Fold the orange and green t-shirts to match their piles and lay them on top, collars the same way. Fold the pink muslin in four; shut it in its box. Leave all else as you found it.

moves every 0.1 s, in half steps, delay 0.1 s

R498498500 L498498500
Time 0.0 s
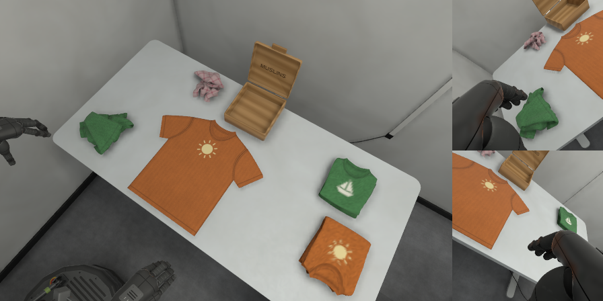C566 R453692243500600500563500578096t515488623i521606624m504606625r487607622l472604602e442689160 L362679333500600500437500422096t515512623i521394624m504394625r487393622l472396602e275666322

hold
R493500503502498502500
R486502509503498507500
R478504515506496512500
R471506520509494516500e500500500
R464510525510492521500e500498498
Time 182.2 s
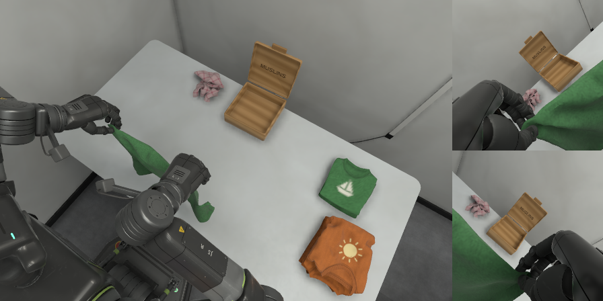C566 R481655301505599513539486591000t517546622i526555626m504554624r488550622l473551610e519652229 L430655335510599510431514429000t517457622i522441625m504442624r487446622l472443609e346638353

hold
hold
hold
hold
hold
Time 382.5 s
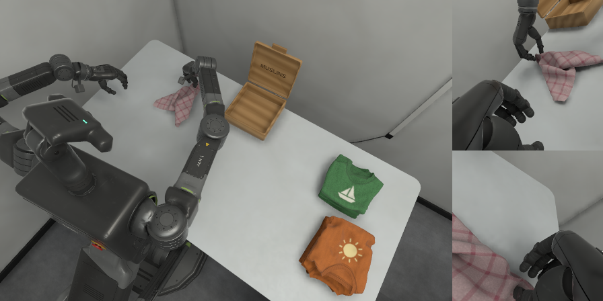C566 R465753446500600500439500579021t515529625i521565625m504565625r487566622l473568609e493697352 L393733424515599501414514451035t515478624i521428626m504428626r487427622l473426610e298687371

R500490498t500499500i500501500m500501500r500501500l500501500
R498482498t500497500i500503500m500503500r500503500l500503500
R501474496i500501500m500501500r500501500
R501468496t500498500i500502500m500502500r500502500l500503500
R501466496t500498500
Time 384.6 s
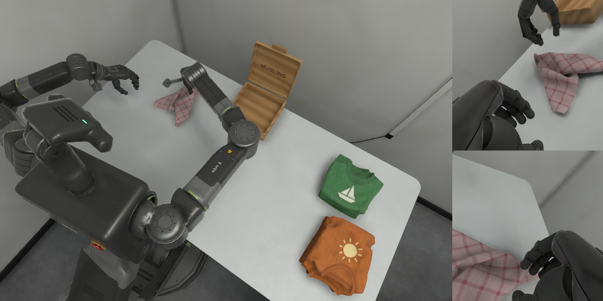C566 R463739427496600500473499596030t515524624i521569625m504569625r487570622l473572609e519686339 L405737426511599497416508446031t515476624i521431625m504430625r487430622l473428610e310699382

R479508448499532504500 L542516503497496503500
R473518449499532504500 L545520502497496503500
R475522449499534504500 L545520502497496503500
R473522449499534504500 L545522502497496503500
R473522449499534504500 L545522502497498503500
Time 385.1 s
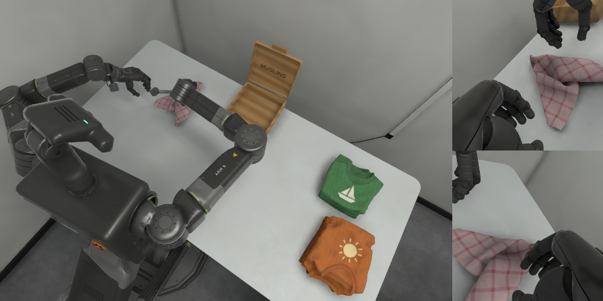C566 R458743413492600501503499600030t515524624i521569625m504569625r487570622l473572609e521688337 L417743427508599494418503443031t515476624i521431625m504430625r487430622l473428610e321706389

R472522451499534504500e488516508 L545520502497496503500
R474522451499532504500 L545520502497496503500
R481514465500522502500 L531514499
R491506484500510502500 L513504499
R499498496
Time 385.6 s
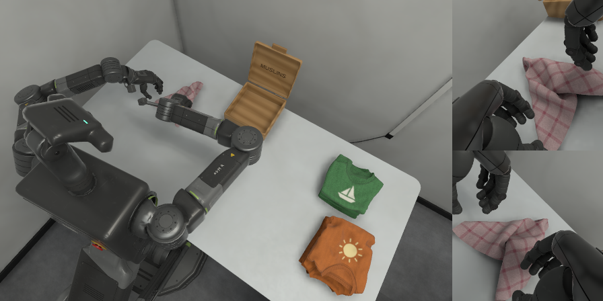C566 R451748403490599503528500596030t515524624i521569625m504569625r487570622l473572609e519692338 L426748427506599491419500441031t515476624i521431626m504430625r487430622l473428610e330710393

L500496498
hold
hold
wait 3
R500514498 L501514496
R500532498 L503532495
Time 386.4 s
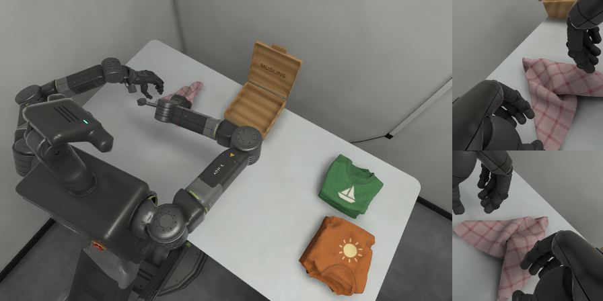C566 R451748403490599503528500596030t515524624i521569625m504569625r487570622l473572609e518693338 L426748428506599492419500441031t515476624i521431625m504430625r487430622l473428610e329711393

R500542498 L505542495
R500542498500500498500 L505540497
R500540498e494518501 L503540497
R500538498e494516501 L503536495
R500522498 L503522497
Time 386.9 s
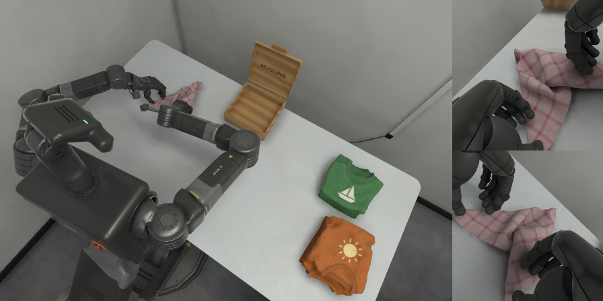C566 R451759403490600503529500596030t515524624i521569625m504569625r487570622l473572609e517699338 L427759427506599492419500441031t515476624i521431625m504430625r487430622l473428610e330715391

hold
R500498498 L500498498
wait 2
R500500498 L500498498
R500502498 L500502498
R500504498 L500504498
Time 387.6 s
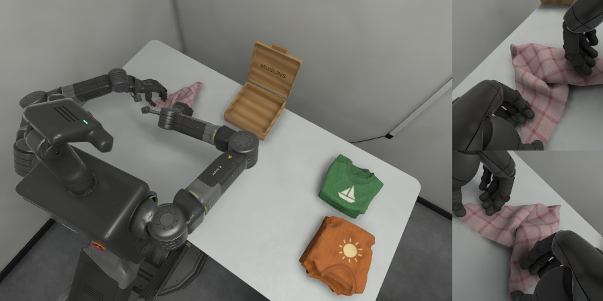C566 R451761403490600503528500596030t515524624i521569625m504569625r487570622l473572609e517700338 L427761427506599492419500441031t515476624i521431625m504430625r487430622l473428610e330716391

R500504498 L501504496
R500504498 L501504496
R500504498 L501506496498500500500
R500504498
Rm500501501
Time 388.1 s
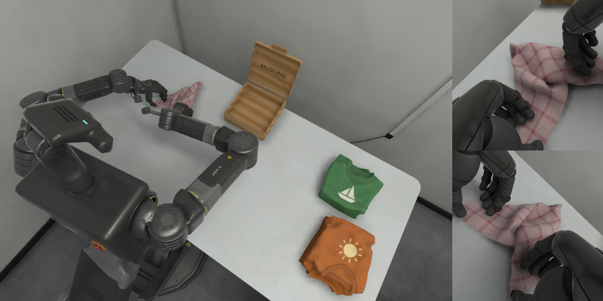C566 R451762403491600503529500596029t515524624i521569625m504568625r487570622l473572609e517700338 L427762427507599492419501441030t515476624i521431625m504431625r487430622l473428610e330716390

hold
R499504496m500502501
Lt500499500
hold
Rm500502502
Rt500503500i500498500m500500501r500498500l500497500 Lt500497500i500503500m500501501r500503500l500502500
Rt500505499r500494500l500494500 Lt500495499m500500501r500506500l500506500
Rt501511498i500494499m500499500 Lt500489498i500506499m500502500r500506500l500506500
Rt501516496i499491498m500497500r500495500l500496500 L499506496t501484496i500508498m500504499r500505500l500506500
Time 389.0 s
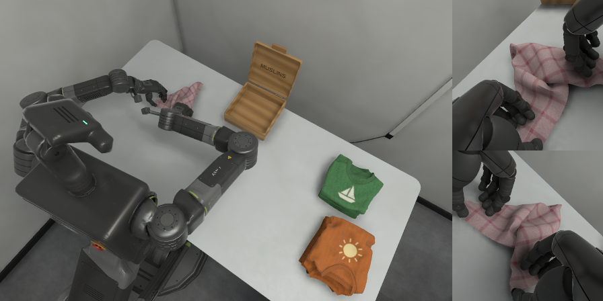C566 R451762403491600503529499596023t515529624i521566625m504568624r487565622l473567609e516700338 L428762427507599492419501441023t515471624i521434625m504432625r487435622l473433610e330716390

R501504496t501515496i499491498m500496500l500498500 Lt501486496i500508498
Rt501515495i500491497m500495499r500498500l500497500 Lt501488496i500507498m500504500r500502500l500503500
R501504496t501512495i500492497m500495499r500497500l500497500 Lt501490496i500506498m500503500r500502500
Ri500493498m500496500r500497500l500497500 Lt501490496i500506498m500504500r500503500l500502500
Rt501508497l500497500 L501504496t501494498l500502500
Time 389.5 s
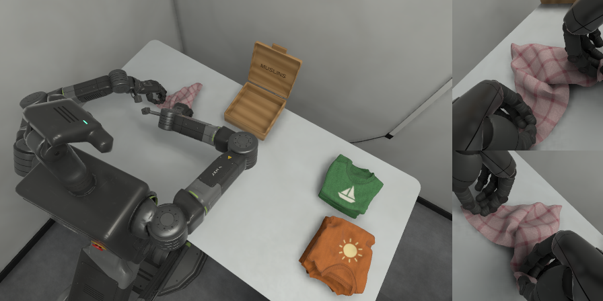C566 R451763403491600503528500596001t516544620i521559623m504561623r487560621l473563609e516701338 L427762427507599491419501441000t517453618i521444623m504439623r487439622l472437610e330716390

R501504496t501506498r500498500 Lt500497499r500503500l500502500
Rt501504499i500494498r500498500l500498500 L499506496t500500501i499503500l500502500
Rt500502500i500495499r500498500l500498500 Lt500502501i499502500m500500501r500502500l500502500
Rt500500501i500497500m500500501 Lt500504502i500501500r500502500l500502500
Rt500498501m500501501r500499500 Lt500505503i500500501m500499502l500502500
R501506496t500500501m500500501r500499500l500499500 Lt500504502
Rt500504499i500495499m500499501r500498500l500498500 Lt500498499i500503499m500500501r500501500
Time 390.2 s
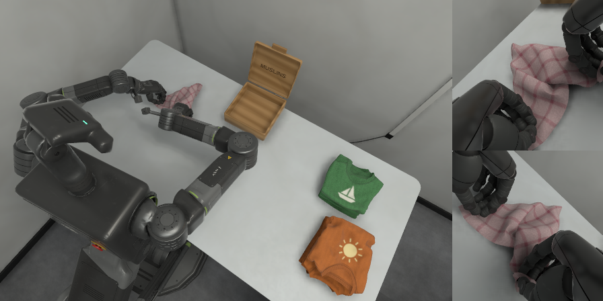C566 R451762403491599503528499596002t516542621i521558624m504560623r487557622l473559609e516701338 L428762427507599492419501441000t516457621i521443624m504442623r487443621l472441610e330717390

Rt501507498i499494498m500498500 Lt500493498i500505499m500501501r500502500l500502500
R501504496t502516493i499489496m500496499 Lt501487495i500508497m500503500
Rt503519491i499487495m500495499r500499500l500499500 Lt502484493i499509497m500504500
Rt503521489i499486494m500494498r500499500 Lt503481490i499512494m500505499r500501500l500501500
Rt503522489i499485494r500499500 L499506496t503482490i499513494r500501500l500501500
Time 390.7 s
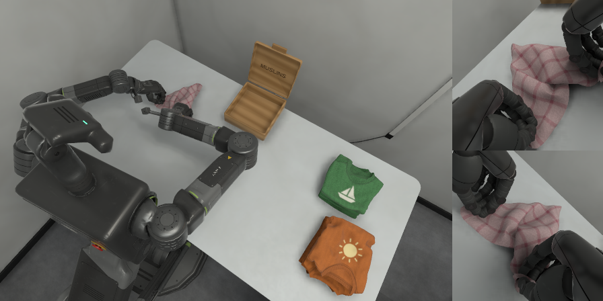C566 R451762404490599503528500596000t516543621i521557625m504558623r487555622l473557609e516701338 L427763427507599492419501441000t515453620i521445624m504446622r488445621l472443610e330717390

R501506496r500499500l500499500 Lt503482491r500502500
Ri500484494m501494498r500499500 Ll500501500
Rt504522489r500499500l500499500 Li499514494m500503499l500501500
R501504496 Lt504483491
Rt503523489i499483493m500494498r500499500l500499500 Ll500501500
Li500515494
Rm500493498
Rt504523488r500499500l500499500 Lm501504499
Ri501482493 Lr500501501
L501508496
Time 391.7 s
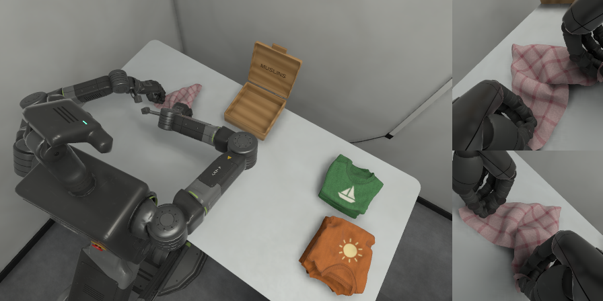C566 R451762404490599503528500596000t515544622i519558625m504556624r487553622l473555609e516701338 L427762427507599491419501441000t515451620i521445624m504447623r488447621l472446610e330717390

Rt504524488 L501506496502500502500
R501498494497500495500 L499500496505500505500t504482491i499515494l500501500
R501490494496500489500 L499492496508500510500
R501484496495500485500m500493497r500499500l500499500 L498484498510498510500
R501476496497500487500i499481493 L498476498510500509500i500517493m500505498r500501500
